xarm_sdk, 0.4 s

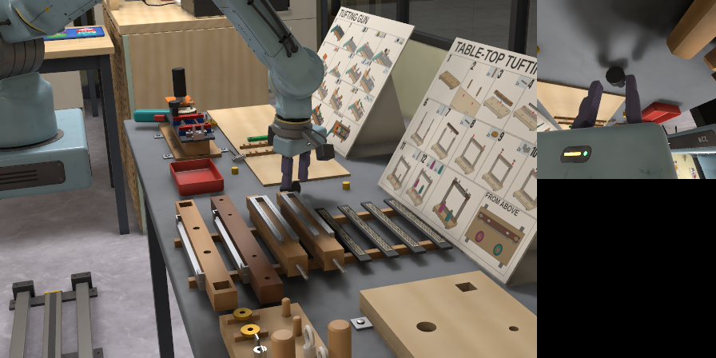R 523 -204 787, -6 10 -99, -84 -54 0, 35. Base. Camera 177 -1373 1218, 24 91 -33, 96 -27 -4
arm.set_servo_cartesian([523.2, -204.0, 786.8, -180.0, 6.8, -57.1])
arm.set_gripper_position(413)
base.move(0.0, 0.0, 0.0)

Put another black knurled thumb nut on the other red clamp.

arm.set_servo_cartesian([524.7, -202.1, 768.5, -179.8, 6.3, -57.0])
arm.set_gripper_position(168)
base.move(0.0, 0.2, 0.0)
